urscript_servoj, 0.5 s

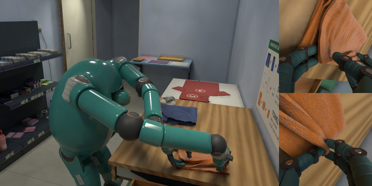R joints 86 50 -77 56 133 -51 -66, 670 -142 897, 25 67 -70, 25 66 71, 0, tips 0 -9 146, 12 6 147, -12 4 147. L joints 112 -19 -89 32 64 -92 -68, 511 -180 901, 52 37 -77, 63 44 64, 24, tips 0 21 146, 12 -20 147, -12 -20 146. Torso joints 458. Base. Camera 544 -1020 1476, -26 91 -33, 96 29 3
servoj([1.5030, 0.8796, -1.3438, 0.9741, 2.3276, -0.8854, -1.1481]) # right
rq_move(255) # right
set_thumb([0.000, -0.009, 0.146]) # right
set_index([0.012, 0.006, 0.147]) # right
set_middle([-0.012, 0.004, 0.147]) # right
servoj([1.9492, -0.3342, -1.5557, 0.5659, 1.1127, -1.5992, -1.1915]) # left
rq_move(207) # left
set_thumb([0.000, 0.021, 0.146]) # left
set_index([0.012, -0.020, 0.147]) # left
set_middle([-0.012, -0.020, 0.146]) # left
set_torso([0.458])
set_base([0.000, 0.000, 0.0000])

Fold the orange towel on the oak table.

set_thumb([0.000, 0.017, 0.130]) # right
set_index([0.012, -0.015, 0.136]) # right
set_middle([-0.012, -0.016, 0.135]) # right
servoj([1.9530, -0.3094, -1.5493, 0.6704, 1.1066, -1.6258, -1.1339]) # left
rq_move(206) # left
set_index([0.012, -0.021, 0.146]) # left
set_middle([-0.012, -0.021, 0.146]) # left
